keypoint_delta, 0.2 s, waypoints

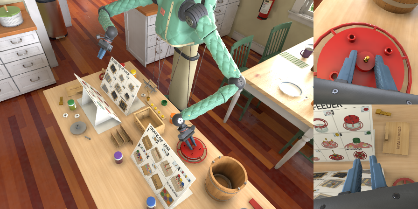R -394 942 1369, -44 76 -47, -73 0 69, 15. L 304 1216 761, 51 66 -55, -73 0 -68, 31. Base. Camera 2053, 4 73 68, 100 -5 0

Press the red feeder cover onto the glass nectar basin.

R498499499503502501503502501 L502508500519504523475504481
